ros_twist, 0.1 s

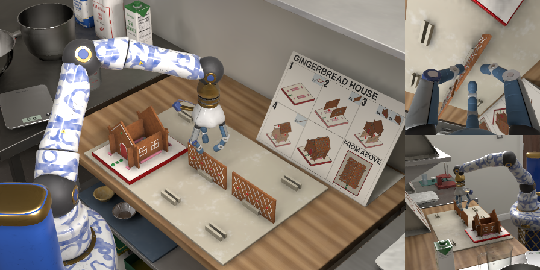R 373 -350 123, 3 3 -100, 72 -70 0, 35, tips 0 -26 147, 22 13 146, -22 13 147. Base. Camera -1065 -438 1256, 79 6 -61, 6 -100 -2

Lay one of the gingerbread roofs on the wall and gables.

twist: {linear: {x: 0.000, y: 0.000, z: 0.000}, angular: {x: 0.00, y: 0.00, z: 0.00}}
gripper: {position: 0.036}
thumb: {thumb_x: 0.000, thumb_y: 0.000, thumb_z: 0.000}
index: {index_x: 0.000, index_y: 0.000, index_z: 0.000}
middle: {middle_x: 0.000, middle_y: 0.000, middle_z: 0.000}
cmd_vel: {linear: {x: 0.000, y: 0.000}, angular: {z: 0.00}}
